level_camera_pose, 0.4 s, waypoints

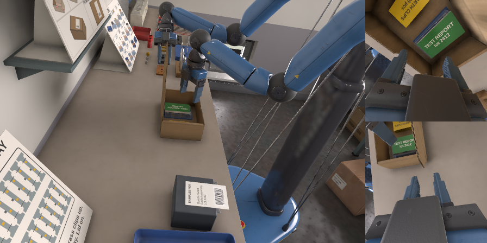R -13 462 1043, 6 79 -61, -100 3 -6, 30. L 106 515 878, 0 100 0, -62 0 78, 72. Base. Camera 623, 9 59 80, 99 -15 0
R497615511506579439400503494030 L527629469500600500438500578072 B500500500

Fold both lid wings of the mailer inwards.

L527628453506599510472492596072
